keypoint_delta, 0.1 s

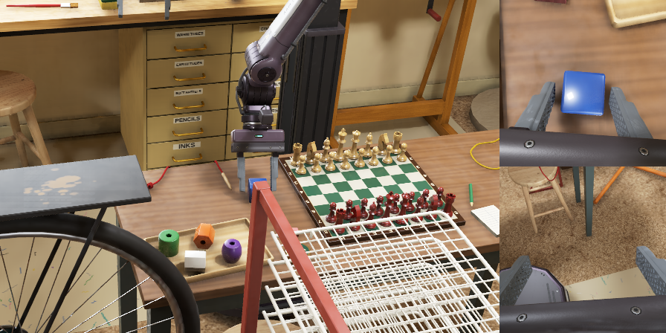R -220 902 2047, 6 67 -74, -99 -3 -11, 110. L 86 1033 1473, 6 82 -57, -99 1 -10, 56. Camera 1062, 4 56 83, 100 -7 0

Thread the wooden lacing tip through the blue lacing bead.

R500500500500500500500500500 L497488516500500500500500500
